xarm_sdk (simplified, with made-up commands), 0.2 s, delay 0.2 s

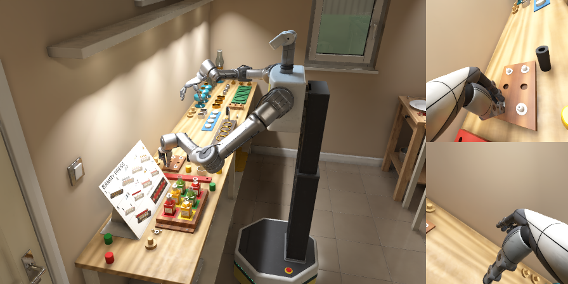R 625 -253 1149, 0 0 -100, 100 0 0, 104, tips 9 -10 133, 25 112 135, 7 113 135, -11 113 131. L 683 107 876, 0 1 -100, -61 79 0, 6, tips 16 -38 135, 26 -59 136, 7 -62 136, -11 -43 71. Base. Camera 76 1668 1915, 18 -86 -48, -98 -21 0
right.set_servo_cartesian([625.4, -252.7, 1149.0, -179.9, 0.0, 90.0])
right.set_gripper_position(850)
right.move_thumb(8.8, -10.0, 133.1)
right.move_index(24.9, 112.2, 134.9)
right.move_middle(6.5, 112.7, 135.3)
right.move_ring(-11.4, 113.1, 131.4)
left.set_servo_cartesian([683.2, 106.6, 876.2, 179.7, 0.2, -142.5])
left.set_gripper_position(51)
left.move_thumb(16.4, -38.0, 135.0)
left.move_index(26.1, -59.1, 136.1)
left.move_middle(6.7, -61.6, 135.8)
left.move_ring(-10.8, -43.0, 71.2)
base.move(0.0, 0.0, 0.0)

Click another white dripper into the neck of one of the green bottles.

right.set_servo_cartesian([625.4, -252.8, 1148.9, -179.9, 0.0, 90.0])
left.set_servo_cartesian([683.7, 107.3, 875.9, 179.7, 0.2, -142.5])
left.set_gripper_position(2)
left.move_thumb(18.2, -51.8, 130.6)
left.move_index(25.0, -52.5, 133.1)
left.move_middle(6.8, -56.0, 133.0)
left.move_ring(-10.8, -43.0, 68.2)
